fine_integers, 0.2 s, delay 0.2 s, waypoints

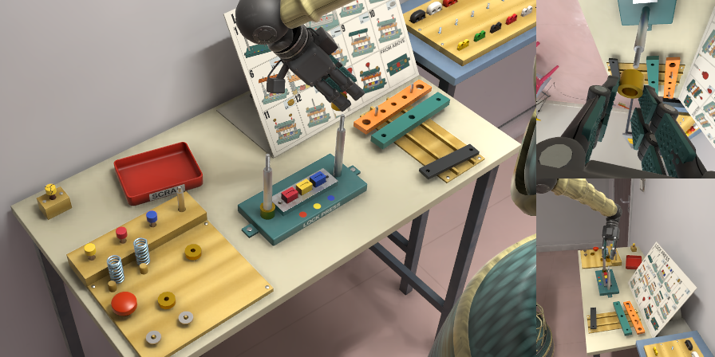R 692 -260 233, -22 -59 -78, 94 -35 1, 26. Base. Camera -97 509 1117, 56 -43 -71, -61 -79 0
69217,-26001,23317,21780,15027,-7677,2647,0,0,0

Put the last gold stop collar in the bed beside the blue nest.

69180,-27172,21588,21288,15545,-7502,1682,-4,0,-5
